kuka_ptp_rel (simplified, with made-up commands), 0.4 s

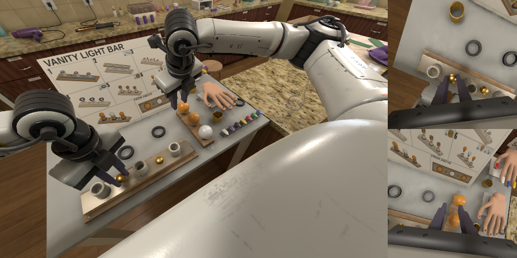R joints 91 46 -84 113 -106 92 55, 497 -204 989, 33 -7 -94, 17 -98 13, 37. L joints 84 27 -85 115 -94 94 121, 368 68 923, 0 0 -100, 56 -83 -1, 24. Torso joints 367. Base. Head -32 52. Camera 134 -40 1330, 53 -33 -78, -53 -85 0

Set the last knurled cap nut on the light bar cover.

L: PTP_REL {A1 -1.32, A2 0.04, A3 -1.10, A4 0.06, A5 -2.15, A6 -1.31, A7 0.07}
L: GRIP(12.7)
